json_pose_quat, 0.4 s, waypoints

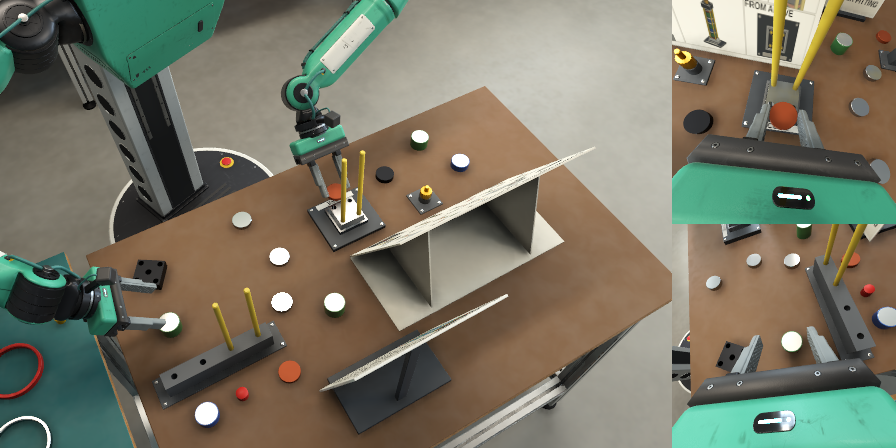R 493 -400 92, 31 62 -72, 89 -46 -1, 67. L 554 38 68, 67 -24 -71, -34 -94 0, 40. Camera 1061 -548 1080, -36 42 -83, 76 65 0
{"right": {"position": [0.493, -0.400, 0.092], "rotation": [0.198, -0.791, -0.482, -0.319], "gripper": 0.067}, "left": {"position": [0.554, 0.038, 0.068], "rotation": [0.067, 0.910, -0.159, 0.378], "gripper": 0.040}}

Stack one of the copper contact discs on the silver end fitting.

{"right": {"position": [0.490, -0.412, 0.067], "rotation": [0.197, -0.800, -0.462, -0.328], "gripper": 0.070}, "left": {"position": [0.563, 0.035, 0.065], "gripper": 0.022}}
